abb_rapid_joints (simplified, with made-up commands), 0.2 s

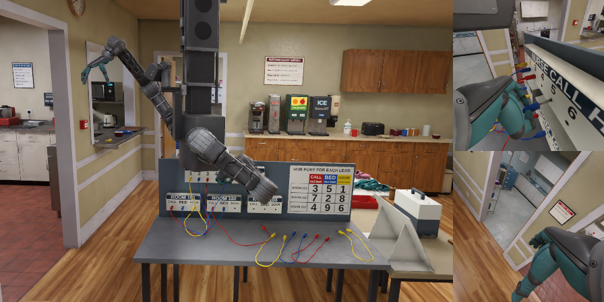R joints 152 44 -101 81 -73 99 -143, 470 -252 809, 0 0 -100, 100 0 0, 96, tips 15 -12 123, 21 106 124, 4 106 125, -13 107 122. L joints -49 29 -103 121 -86 -65 87, -191 -104 250, -18 -46 -87, -93 38 0, 3, tips 17 -34 106, 18 -59 107, 7 -45 63, -10 -44 56. Torso joints 482. Base. Camera 468 1631 812, -35 -92 -19, -93 35 3
T_ROB_R: MoveAbsJ [151.6,43.7,-101.3,80.8,-73.5,98.6,-143.4], v10, fine, tool0;
T_ROB_R: g_MoveTo 96.0;
T_ROB_R: Set_thumb [14.9,-12.0,123.1];
T_ROB_R: Set_index [21.1,105.7,124.2];
T_ROB_R: Set_middle [3.9,106.3,125.3];
T_ROB_R: Set_ring [-12.5,106.7,121.6];
T_ROB_L: MoveAbsJ [-49.5,29.4,-103.0,121.4,-86.4,-64.8,87.5], v10, fine, tool0;
T_ROB_L: g_MoveTo 2.7;
T_ROB_L: Set_thumb [17.4,-34.3,106.1];
T_ROB_L: Set_index [18.3,-59.1,106.9];
T_ROB_L: Set_middle [6.6,-44.9,62.8];
T_ROB_L: Set_ring [-10.1,-43.8,55.5];
Set_torso [482.0];
Set_base [0.0,0.0,0.0];

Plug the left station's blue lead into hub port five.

T_ROB_L: MoveAbsJ [-49.9,28.7,-103.1,121.1,-86.5,-65.0,86.9], v30, fine, tool0;
T_ROB_L: g_MoveTo 0.0;
T_ROB_L: Set_thumb [19.4,-46.3,100.1];
T_ROB_L: Set_index [21.3,-46.1,98.9];
T_ROB_L: Set_middle [6.6,-44.9,62.9];
T_ROB_L: Set_ring [-10.1,-43.8,55.6];
